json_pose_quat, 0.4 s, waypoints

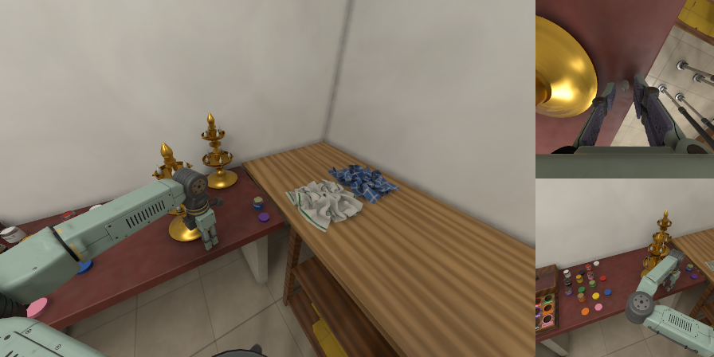R 672 23 36, 0 0 -100, -88 -48 0, 29. Base. Camera 238 -32 566, 76 -29 -58, -36 -93 0
{"arm": {"position": [0.672, 0.023, 0.036], "rotation": [0.001, -0.861, 0.508, 0.000], "gripper": 0.029}, "base": [0.000, 0.000, 0.000]}

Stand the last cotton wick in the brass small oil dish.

{"arm": {"position": [0.672, 0.023, 0.025], "rotation": [-0.002, -0.861, 0.509, 0.001]}, "base": [0.000, 0.000, 0.001]}
